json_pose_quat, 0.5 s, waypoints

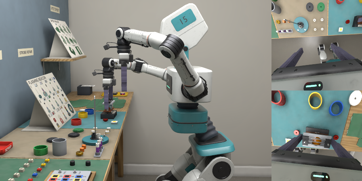R 487 -192 75, 0 0 -100, -16 -99 0, 128. L 397 193 242, 0 0 -100, 0 -100 0, 128. Base. Camera 414 1798 476, -5 -99 -15, -100 5 0
{"right": {"position": [0.487, -0.192, 0.075], "rotation": [0.001, 0.997, -0.079, -0.002], "gripper": 0.128}, "left": {"position": [0.397, 0.193, 0.242], "rotation": [0.000, 1.000, 0.001, 0.000], "gripper": 0.128}, "base": [0.000, 0.000, 0.000]}

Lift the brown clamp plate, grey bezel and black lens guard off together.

{"right": {"position": [0.486, -0.192, 0.056], "rotation": [0.000, 0.997, -0.079, -0.001]}}
